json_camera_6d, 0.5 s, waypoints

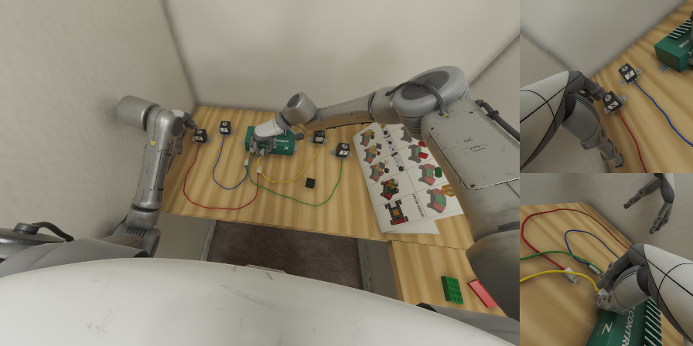R 7 -86 786, -8 54 84, -100 0 -9, 11, tips 16 33 136, 27 60 136, 7 61 136, -11 44 70. L -263 -126 717, 0 53 85, -17 84 -52, 104, tips 9 10 133, 25 -112 135, 6 -113 135, -11 -113 131. Camera 664, 0 -53 -85
{"right": {"position": [0.007, -0.086, 0.786], "rotation": [0.046, 0.841, -0.539, -0.996, -0.005, -0.093], "gripper": 0.011, "thumb": [0.016, 0.033, 0.136], "index": [0.027, 0.060, 0.136], "middle": [0.007, 0.061, 0.136], "ring": [-0.011, 0.044, 0.070]}, "left": {"position": [-0.263, -0.126, 0.717], "rotation": [0.986, 0.142, -0.089, -0.167, 0.837, -0.522], "gripper": 0.104, "thumb": [0.009, 0.010, 0.133], "index": [0.025, -0.112, 0.135], "middle": [0.006, -0.113, 0.135], "ring": [-0.011, -0.113, 0.131]}}

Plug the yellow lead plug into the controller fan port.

{"right": {"position": [0.013, -0.089, 0.789], "rotation": [0.144, 0.835, -0.530, -0.986, 0.079, -0.144], "gripper": 0.000, "thumb": [0.017, 0.040, 0.134], "index": [0.026, 0.057, 0.135], "middle": [0.006, 0.057, 0.135], "ring": [-0.011, 0.044, 0.069]}, "left": {"position": [-0.263, -0.126, 0.718], "rotation": [0.986, 0.142, -0.088, -0.167, 0.836, -0.522], "gripper": 0.104, "thumb": [0.009, 0.010, 0.133], "index": [0.025, -0.112, 0.135], "middle": [0.006, -0.113, 0.135], "ring": [-0.011, -0.113, 0.131]}}
